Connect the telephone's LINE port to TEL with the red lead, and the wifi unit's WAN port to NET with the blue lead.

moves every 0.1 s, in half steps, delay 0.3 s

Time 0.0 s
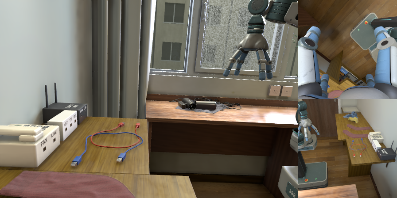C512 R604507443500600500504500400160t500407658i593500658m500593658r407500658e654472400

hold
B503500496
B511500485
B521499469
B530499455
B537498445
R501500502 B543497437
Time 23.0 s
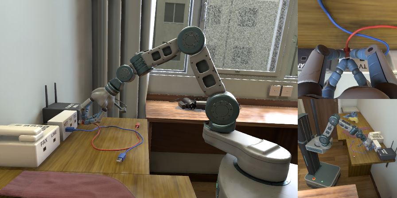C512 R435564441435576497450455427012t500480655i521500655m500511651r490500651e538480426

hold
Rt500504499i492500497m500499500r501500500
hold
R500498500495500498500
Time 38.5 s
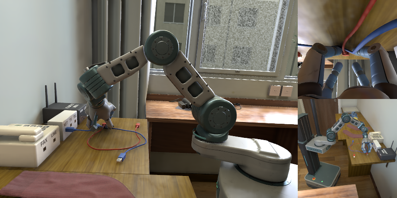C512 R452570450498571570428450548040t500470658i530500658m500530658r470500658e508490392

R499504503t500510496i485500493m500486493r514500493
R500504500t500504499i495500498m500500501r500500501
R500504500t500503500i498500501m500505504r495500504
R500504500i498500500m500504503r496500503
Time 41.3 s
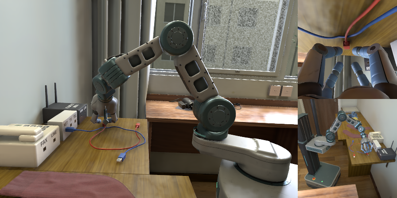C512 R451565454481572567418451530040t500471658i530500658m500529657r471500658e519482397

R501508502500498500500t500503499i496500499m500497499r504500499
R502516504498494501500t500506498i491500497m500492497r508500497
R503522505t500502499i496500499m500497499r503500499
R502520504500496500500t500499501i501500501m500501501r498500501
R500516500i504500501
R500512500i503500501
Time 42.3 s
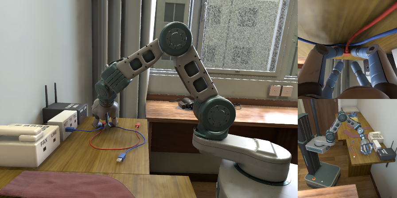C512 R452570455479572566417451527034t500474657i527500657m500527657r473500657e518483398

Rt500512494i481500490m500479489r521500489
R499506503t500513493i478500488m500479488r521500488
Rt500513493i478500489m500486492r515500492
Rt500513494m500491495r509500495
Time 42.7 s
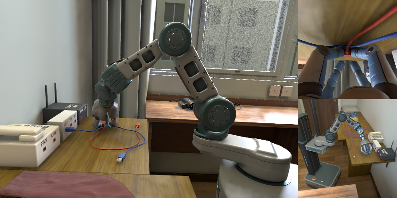C512 R452571455479572566417451527025t500478657i523500656m500522656r478500656e518483398

Rm500491496
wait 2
R500488500500498500500
R500474500500492500500
R499464494500480500500t500511495i482500491m500494497r506500497
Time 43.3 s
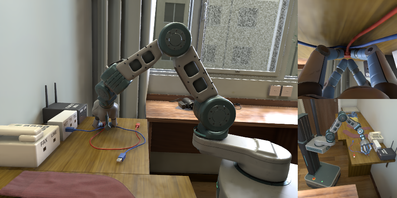C512 R452571455479572566417451527011t500480655i521500655m500510651r490500651e518483399

R496464488503466501500t500506498i489500496m500501501r499500501
R493474483503456501500t500504499i492500497m500504502r497500502
R493486483501452502500t500506497i489500495m500501500r499500500
R494494485502452504500t500509496i486500493m500497498r504500498
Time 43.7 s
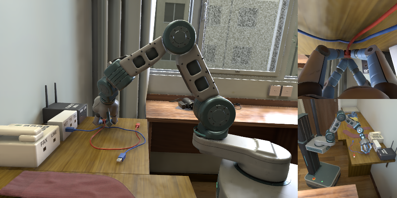C512 R451567454474572564416451521011t500479656i521500656m500510651r490500651e522480399

R494494485502452504500t500510495i484500492m500494496r507500496
R495494482501452502500t500511494i481500490m500492495r508500495
R494492485501452502500t500513494i479500489m500491495r509500495
R494494488499450503500i478500488m500490494r510500494
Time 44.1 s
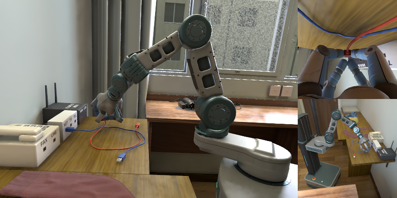C512 R449563450453570554414449491014t500479656i521500656m500512652r488500652e535476404

R493494486499450503500t500513494
R493494486499450503500m500491495
R492494484499450503500
R488498486499452503500
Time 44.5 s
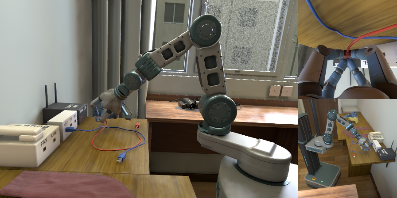C512 R447562446436569534424448461012t500479656i521500656m500510651r490500651e545474411

R480502488499454503500
R464516492499466503500
R451526496499482503500
R453522495t500511495i482500491m500494497r506500497
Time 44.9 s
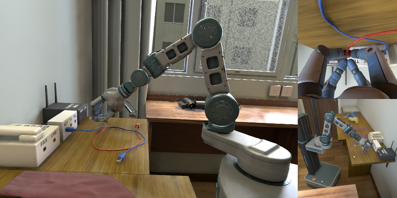C512 R445561442427567510443447437011t500479656i521500656m500510651r491500651e549475420

R465510498t500512494i479500489m500492495r508500495
Rt500513494i478500488m500491495r509500495
R496500502t500508497i485500493m500497499r503500499
Rt500504499i492500497m500504502r496500502
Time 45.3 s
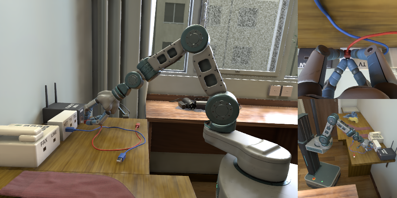C512 R436565440425566498455447429012t500479656i521500656m500510651r490500651e541479426

hold
Ri491500496m500502501r498500501
hold
Rt500507497i489500495m500498499r502500499
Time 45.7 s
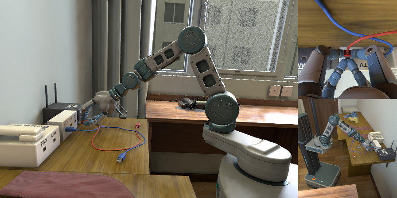C512 R434565441425566498455446429014t500479656i521500656m500511652r489500652e539480426

R497496499501498502500t500510495i483500492m500493496r508500496
R493494499t500511495i482500491m500492496
R493494499501498502500t500512495i481500491m500492496r508500496
R492498497
R490498498
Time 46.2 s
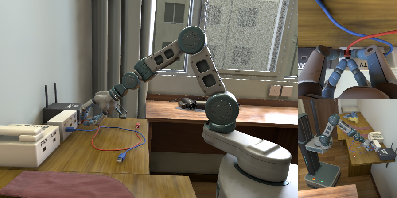C512 R434565440425566497455446428014t500479656i521500656m500512652r489500652e539480426

R488500499
R491500500
R491500500
R491500500500500504500
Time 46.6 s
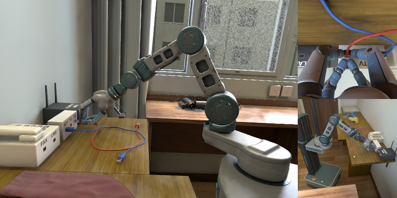C512 R432564440424565497456446428012t500479656i521500657m500510652r490500652e538480426

R491500500500500509500
R491498500501500511500
R491500500501500511500i481499490
R491500500499500512500t500513494i479499489m500492495r508500495
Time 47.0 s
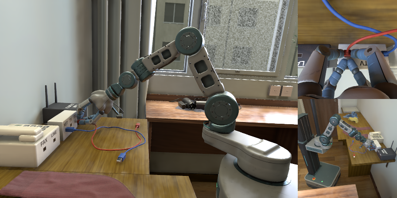C512 R430564440424565497457446428012t500479656i521500657m500510652r490500652e537481426

R488500499499500512500t500516492i475499485m500488492r512500492
R484498499t500518490i471499482m500484489r516500489
R481496498t500521489i468499479m500481487r519500487
R484496499t500523487i465499476m500478484r522500484
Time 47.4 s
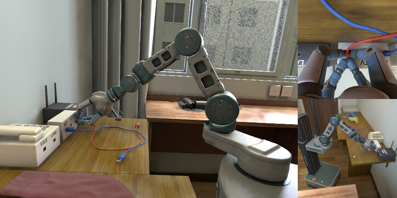C512 R429564440419559497461443428012t500479656i521500656m500510652r490500652e536482427

R479496499t500525485i462499472m500475481r525500481
R475494499r524500481
R472494499t500525485i462500473
hold
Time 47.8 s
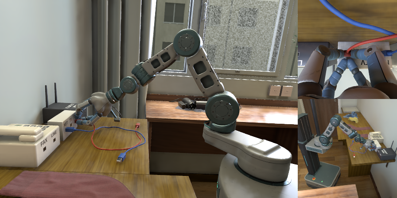C512 R428564440418557497462442428010t500480656i520500656m500509651r492500651e535482428

hold
R479494499t500519490i470500482m500481487r519500487
R487494500t500507497i489500495m500493496r507500496
R494494501t500499500i501500500m500501500r499500500
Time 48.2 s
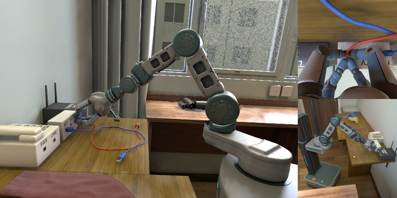C512 R428564440419558497461442428009t500480655i520500656m500509651r492500651e534483428

R502494499t500497500i503500500m500503500r497500500
R509496500t500496500i504500500m500504500r496500500
R519496502t500499500i501500500m500505502r494500502
R535486502501500493500t500499500i501500500m500505502r494500502
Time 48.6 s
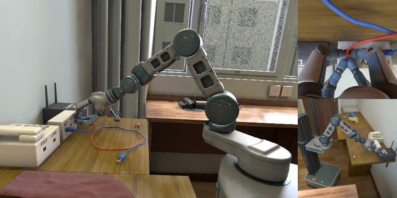C512 R428563440418557497462442428014t500478656i523500656m500511652r490500652e535482428

R547470500500498482500m500504501
R553454486501488479500i501500500m500506502r494500502
R560450469502476483500t500499501m500507503r493500503
R561466453502464490500t500498501i502500501m500508503r492500503
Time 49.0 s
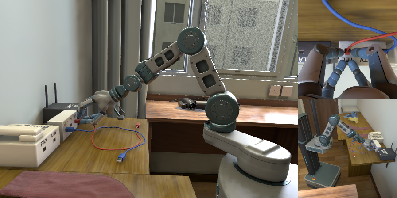C512 R433561440420559497461443428022t500475656i525500656m500516653r484500653e539480427

R557488441502456495500m500506503
R554502434501452497500m500504502r496500502
R554504429499450498500m500503501r497500501
R554504431497450499500
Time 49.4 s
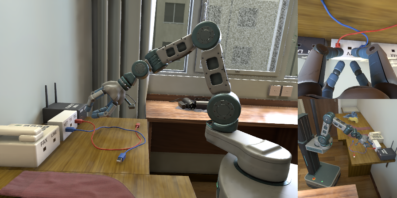C512 R446553433428567484470448420031t500473657i526500657m500524656r476500656e551475426

R554506431499450498500
R554506431500448500500
R554504429500448500500
R553504432497450499500
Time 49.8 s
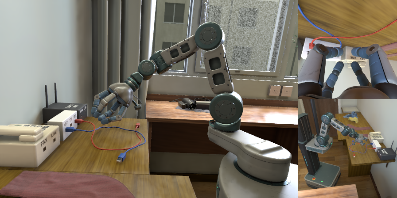C512 R457554418438568460499448414035t500473657i527500657m500527657r473500657e555475428

R553504432497450499500
R553506432500450500500
R551508433500452500500
R544514437500458500500
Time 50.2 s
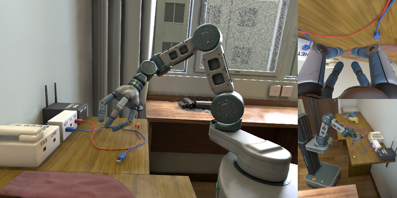C512 R469555402456567440529448420036t500473657i527500657m500528657r473500657e554476430

R534522449499466498500e474514502
R520526465499478498500
R509526482
R503516492500498500500
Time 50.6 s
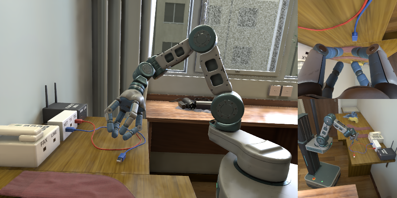C512 R480557389477568430554449433036t500473657i527500657m500528657r473500657e549478430

hold
hold
hold
hold
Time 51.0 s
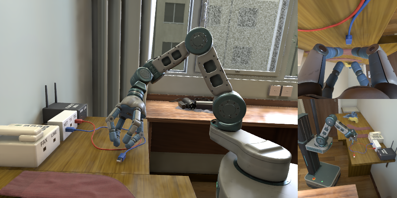C512 R482561385483568428558448437036t500473657i527500657m500528657r473500657e546480430

R501514497
R502528495502500499500
R502534495504500498500
R502530495
R501526497
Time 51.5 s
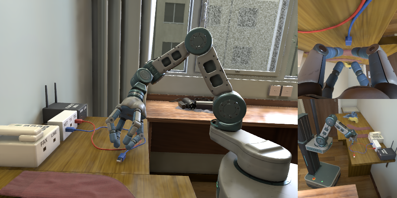C512 R482563384483568428558448437036t500473657i527500657m500528657r473500657e546480430

R502520499
R500514500
R500510500t500505500i494500500m500495500r506500500
Rt500511500i490500500m500489500r512500500
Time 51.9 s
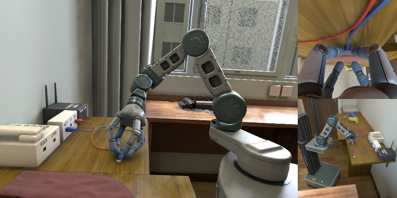C512 R482570384483569429558449436036t500473657i527500657m500528657r473500657e543482430

R500508500t500507501i494500501m500491500r508500500
Rt500502497i494500496m500494496r506500496
Rt500508493i485500490m500488491r511500491
Rt500513491i478500486m500483488r517500488
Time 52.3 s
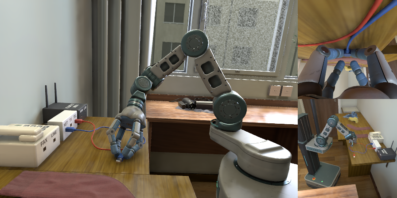C512 R482571384483569429558449436024t500478658i522500658m500521657r480500658e542482430

Rt500512493i479500488m500487491r514500491
Rt500511494i480500489m500492495r508500495
Rt500511495m500493496r507500496
hold
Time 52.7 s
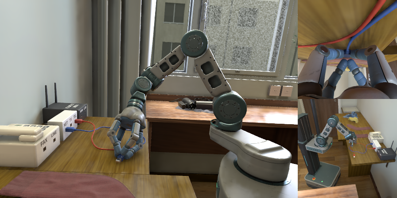C512 R482571384483569429558449436012t500479655i520500655m500510650r490500650e542482430

hold
R498488501502502499500
R494472505502506499500
R477456516500518500500t500507497i488500494m500500501r501500500
R461450529500530500500t500502499i494500497m500506503r494500503
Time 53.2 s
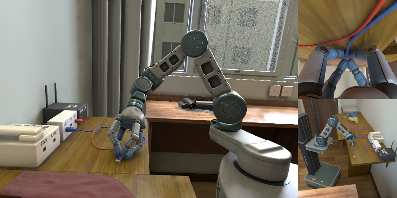C512 R482571384483569430558449436012t500479655i520500655m500510650r490500650e542482430

R448458538500540500500
R443470543500546500500t500503499
R444478554500548500500t500505498i492500496m500501500r499500500
R448484561500546500500t500504498i494500497m500501500
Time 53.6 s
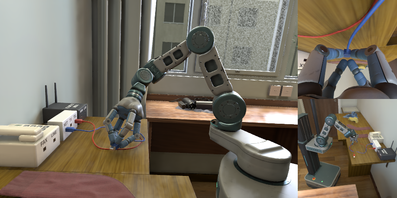C512 R476562388472570434546449427017t500477655i521500656m500513652r487500652e547479429

R454488569500546500500
R460490575500546500500t500506498i491499496m500498499r502500499
R468492582500544500500t500505499i492499497m500499500r501500500
R471494587500544500500t500506498i490499496m500496499r503500499
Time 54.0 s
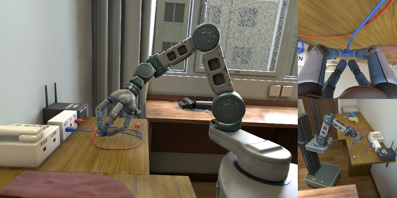C512 R464558400452570447519449416019t500477655i521500655m500516653r485500652e552477428

R474496593503542501500t500505498i492499497m500499500r501500500
R475498592503540501500t500506497i490499495m500498499r502500499
R475500594500538500500t500508496i487499494m500497498r504500498
R473502595500534500500t500506497i490499495m500499499r501500499
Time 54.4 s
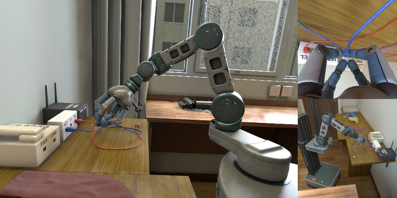C512 R456557419437570465491449415017t500477656i521500656m500514652r487500652e555475428

R472506598502530499500t500504499i492499497m500502501r498500501
R472510598502526499500i493499496
R467516593500524500500i493499496
R462520587500520500500t500505498i492499497
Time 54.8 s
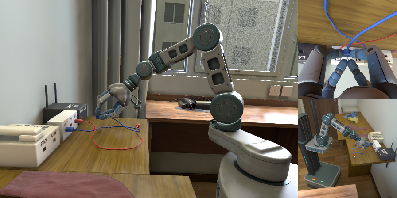C512 R450557440431570483468449420016t500478655i521500656m500512651r488500651e554476430

R452526559501514502500t500507497i490499496m500498499r502500499
R447530528t500509496i488499495m500495498r505500498
R453522504t500510495i485499492m500493496r507500496
R468508499t500512494i483499491m500492495r508500495
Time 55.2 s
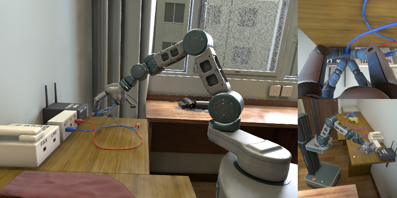C512 R443560459429570494456449426018t500477656i521500655m500514652r486500652e546480436

R484500499t500510495i485499492m500496497r504500497
Rt500504498i493498497m500504502r496500502
R500500500t500503499i495498498m500505503r494500503
Ri495498498
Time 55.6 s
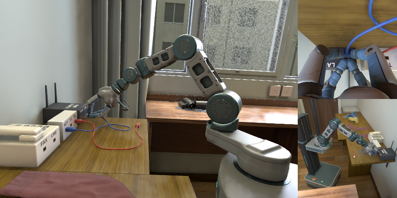C512 R434564461429570495455449427013t500478655i520500655m500511650r490500650e538485439

Ri494498497r498500501
Ri494498497
R500500500502500499500t500506497i492498496m500498499r502500499
R497498499506500499500t500510495i487498493m500493496r507500496
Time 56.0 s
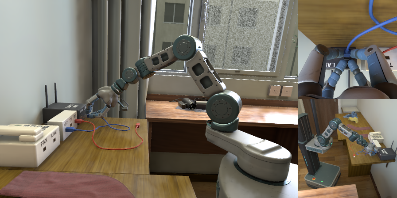C512 R434564461429570495455449427019t500477656i521500656m500515653r485500653e537486439

R492496497511500499500i486498493m500492496r508500496
R488496495511500499500t500511496i485498493m500493497r507500497
R489498497507500501500i485498493
R490500498i485498493m500496498
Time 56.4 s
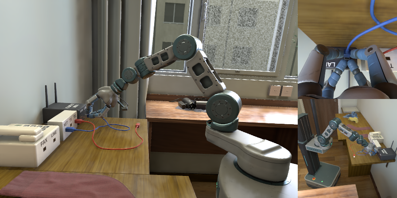C512 R433564461429570497455452425015t500478655i520500655m500512651r488500651e537485438

R491500500i485498493
R489500501i485498493
R492500502i485498493
R491500500499498507500i485498492
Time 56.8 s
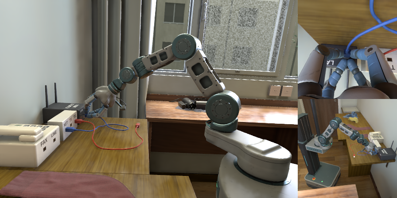C512 R431564461429570500455455423013t500478656i520500655m500511651r490500651e536485436

R490500498500498513500i485497492
R489500497499498516500t500512494i483497491m500494496r506500496
R487500497498498517500t500515493i479498489m500490494r510500494
R488498499498498519500t500517491i475498486m500486491r514500491
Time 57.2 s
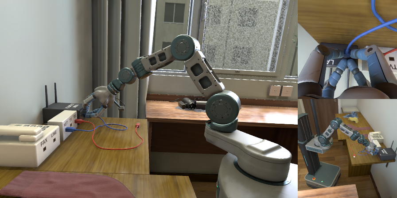C512 R429564461427568500457453423013t500478656i520500655m500511651r490500651e535486436

R486498498500498518500t500520489i471498482m500483488r517500488
R482498496499500512500t500522487i468498479m500480486r520500486
R478496498t500524486i465498476m500478483r523500483
R476496497i465498476r522500483
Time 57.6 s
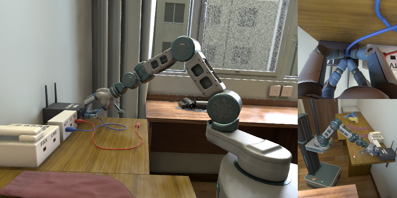C512 R428564461420559499463448423011t500479655i520500655m500510650r491500650e536487439

R476496497i465498476
R474494498i464500475
R471494497
R470494498
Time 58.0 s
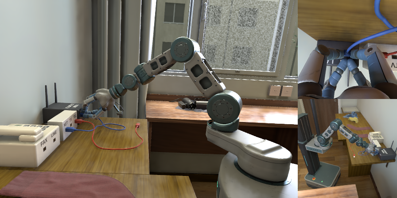C512 R427564461418558499464447424010t500480655i520500655m500509650r492500650e535488439

hold
hold
R478494498t500518490i472500482m500483488r517500488
R486494498t500506497i490500495m500494496r506500496
R494494497t500499500i501500500m500501500r499500500
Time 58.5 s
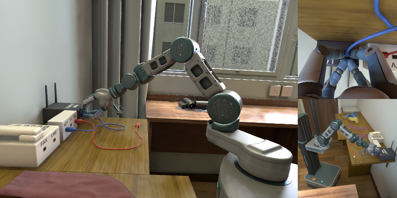C512 R427564461419559498463447424010t500480655i520500655m500509650r492500650e534488439

R501494497t500497500i503500500m500503500r497500500
R510496497t500497500i503500500m500503500r497500500
R521496501t500501499i500500499m500500499r500500499
R535486502501500493500t500503499i499500500
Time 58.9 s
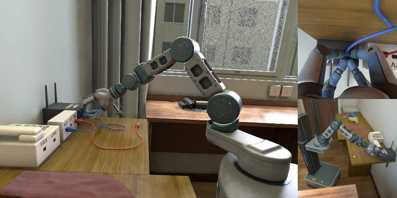C512 R427563461418558499464447424014t500478655i521500655m500510651r490500650e535487439

R548470502501502484500t500504499
R555454498499514480500t500502500i500500501m500505502r495500502
R559452496500528482500t500498502i503500502m500509505r490500505
R558466490499540489500t500496503i504500502m500511506r488500506
